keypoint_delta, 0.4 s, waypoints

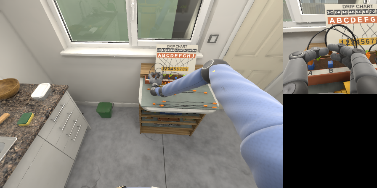R 145 740 972, 14 4 99, 99 9 -14, 0, tips 0 -15 160, 15 3 159, -15 13 160. Base. Camera 1712, 0 73 68, 100 0 0

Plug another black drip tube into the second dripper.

R486497440497503499497503500t500509495i500495498m500494498 B500500500
